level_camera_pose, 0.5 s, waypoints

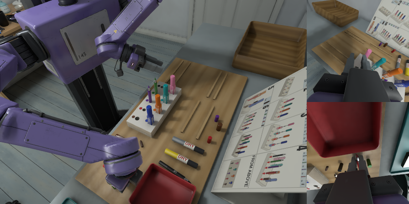R -122 568 202, -14 99 10, -52 2 -85, 11. L -12 458 595, 87 50 -1, -2 0 -100, 24. Base. Camera 610, -6 74 67, 100 7 0
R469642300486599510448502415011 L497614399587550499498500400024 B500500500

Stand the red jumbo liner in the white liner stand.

R473620322503587549508549413000
